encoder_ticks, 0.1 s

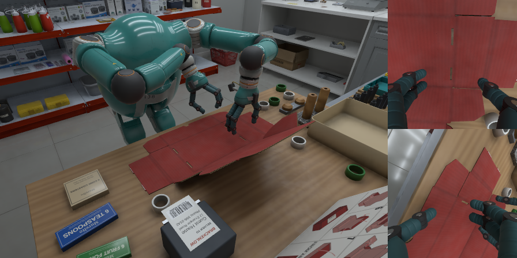R joints 114 27 -75 127 55 -96 88, 387 95 857, 49 23 -84, 68 49 54, 54, tips 0 -35 140, 12 37 143, -12 35 139. L joints 103 53 -58 94 86 -98 -28, 546 118 858, 2 -3 -100, 2 100 -3, 89, tips 0 53 146, 12 -53 147, -12 -53 147. Torso joints 365. Base. Camera 1023 -424 1335, -67 47 -58, 58 82 -2
3341,2359,1198,3495,2671,954,3049,54,0,-35,140,12,37,143,-12,35,139,3216,2648,1384,3119,3030,931,1730,89,0,53,146,12,-53,147,-12,-53,147,365,0,0,2048

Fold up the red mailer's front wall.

3307,2342,1183,3503,2632,959,3101,49,0,-31,139,12,32,141,-12,31,138,3199,2633,1353,3115,3012,954,1744,93,0,55,146,12,-54,147,-12,-54,147,366,0,0,2048
